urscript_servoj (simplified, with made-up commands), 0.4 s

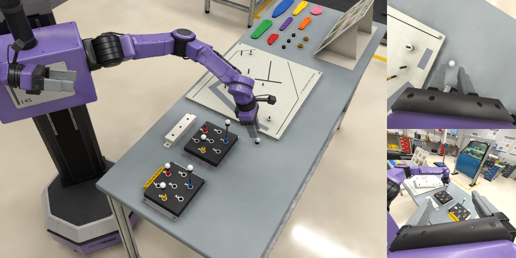R joints 137 43 82 138 69 17 32, 302 107 1195, 22 94 -25, 91 -11 40, 94. L joints 136 106 49 92 37 95 13, 408 675 863, 20 26 -94, 78 -62 0, 31. Torso joints 686. Base. Camera 1157 154 1869, -62 23 -75, 36 93 0
right: servoj([2.3930, 0.7577, 1.4359, 2.4056, 1.2068, 0.2907, 0.5611])
right: rq_move(0)
left: servoj([2.3696, 1.8572, 0.8515, 1.5990, 0.6478, 1.6522, 0.2313])
left: rq_move(171)
set_torso([0.686])
set_base([0.000, 0.000, 0.0000])

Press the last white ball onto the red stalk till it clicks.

left: servoj([2.3752, 1.8541, 0.8329, 1.5896, 0.6566, 1.6278, 0.2409])
set_base([0.000, 0.000, -0.0002])
